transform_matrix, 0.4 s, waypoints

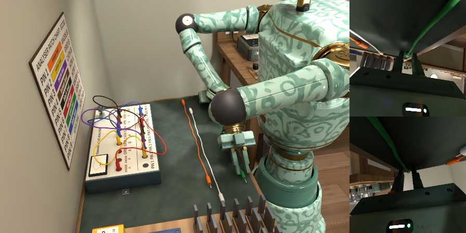R 298 -250 17, -1 -79 -61, 100 -1 -1, 21. L 299 208 16, 0 78 -62, -100 0 -1, 21. Base. Camera 576 848 699, -9 -82 -56, -99 15 -6
right matrix: -0.003 1.000 -0.011 0.298 0.612 -0.007 -0.791 -0.250 -0.791 -0.009 -0.612 0.017; gripper: 0.021
left matrix: 0.006 -1.000 0.005 0.299 -0.622 0.000 0.783 0.208 -0.783 -0.008 -0.622 0.016; gripper: 0.021
base: 0.000 0.000 0.000

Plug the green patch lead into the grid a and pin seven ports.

right matrix: -0.011 1.000 -0.004 0.298 0.616 0.004 -0.788 -0.249 -0.787 -0.011 -0.616 0.013; gripper: 0.020
left matrix: 0.007 -1.000 0.004 0.299 -0.625 -0.001 0.781 0.208 -0.781 -0.008 -0.625 0.013
